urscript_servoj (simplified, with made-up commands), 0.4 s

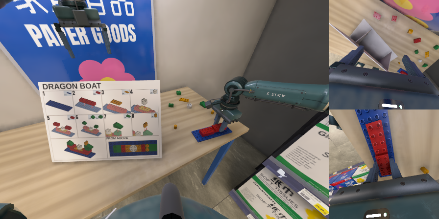R joints 102 46 -109 95 -83 79 -64, 493 -241 35, 0 -1 -100, 94 35 0, 31. L joints 128 25 -113 42 116 -112 56, 551 291 342, 0 1 -100, 65 -76 -1, 110. Torso joints 283. Base. Head 3 38. Camera 116 4 424, 79 3 -62, 4 -100 0
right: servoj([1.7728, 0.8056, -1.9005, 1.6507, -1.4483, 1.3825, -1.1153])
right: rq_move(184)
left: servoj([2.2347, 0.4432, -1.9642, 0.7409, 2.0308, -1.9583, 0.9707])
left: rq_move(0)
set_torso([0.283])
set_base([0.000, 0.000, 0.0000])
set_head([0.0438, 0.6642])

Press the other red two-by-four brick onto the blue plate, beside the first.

right: servoj([1.7641, 0.8020, -1.9026, 1.6541, -1.4551, 1.3736, -1.1073])
right: rq_move(254)
